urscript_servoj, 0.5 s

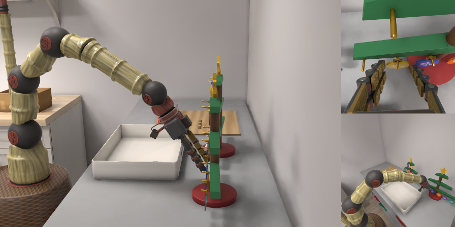R joints 36 8 32 78 19 32 -31, 657 -396 916, 52 -17 -84, -31 -95 0, 53. Torso joints 14. Base. Camera 351 -1554 1410, 17 95 -26, 98 -18 -3
servoj([0.6281, 0.1441, 0.5611, 1.3556, 0.3282, 0.5505, -0.5461])
rq_move(152)
set_torso([0.014])
set_base([0.000, 0.000, 0.0000])

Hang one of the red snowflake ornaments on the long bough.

servoj([0.6362, 0.0979, 0.5565, 1.3861, 0.3251, 0.5716, -0.5469])
